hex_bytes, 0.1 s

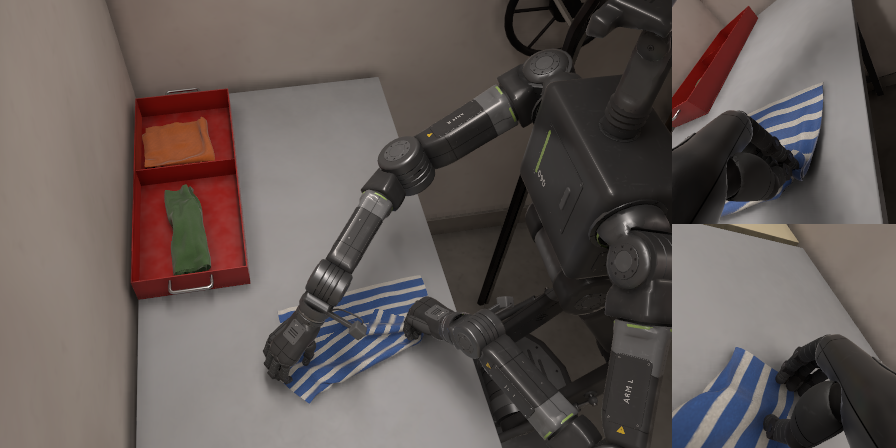R -79 1218 580, -1 100 -1, -74 -1 -68, 35, tips 15 20 124, 21 70 125, 4 70 125, -12 70 122, -28 72 109. L 192 1212 670, -8 99 9, 61 12 -78, 0, tips 14 -52 121, 23 -55 127, 2 -52 127, -13 -47 121, -28 -49 109. Base. Camera 1234, 0 79 62, 100 0 0

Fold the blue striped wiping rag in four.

80080A801800800800D367F680C8018007F18008007EC8008007EC8008007ED800800800800800800800FFF800800800800800800800800800800800800800800800800800800
